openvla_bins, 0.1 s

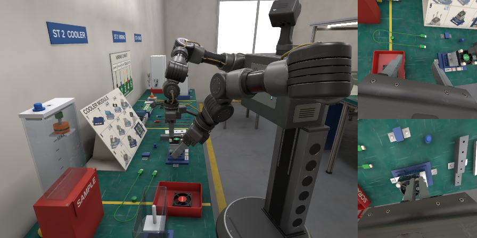R -34 68 976, 0 94 35, 4 -35 94, 10. L 1 105 741, -58 68 44, 29 -33 90, 76. Base. Camera 506, -1 -94 -35

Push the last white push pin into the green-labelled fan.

128 128 128 128 128 128 53 128 128 128 128 128 128 176 128 128 128
